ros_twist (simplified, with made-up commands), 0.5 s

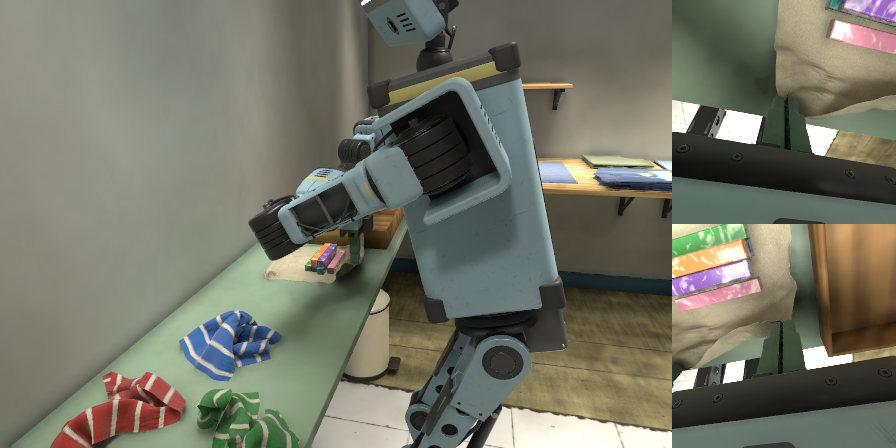R 294 -296 99, -1 1 -100, 0 -100 -1, 2. L 249 -107 71, 0 1 -100, -1 -100 -1, 2. Base. Camera -40 988 548, 28 -90 -32, -96 -28 -3

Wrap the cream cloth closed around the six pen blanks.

right_twist: {linear: {x: 0.077, y: 0.003, z: 0.008}, angular: {x: 0.00, y: -0.02, z: 0.00}}
right_gripper: {position: 0.003}
left_twist: {linear: {x: 0.088, y: -0.001, z: 0.043}, angular: {x: 0.00, y: 0.04, z: 0.00}}
left_gripper: {position: 0.004}
cmd_vel: {linear: {x: 0.000, y: 0.000}, angular: {z: 0.000}}
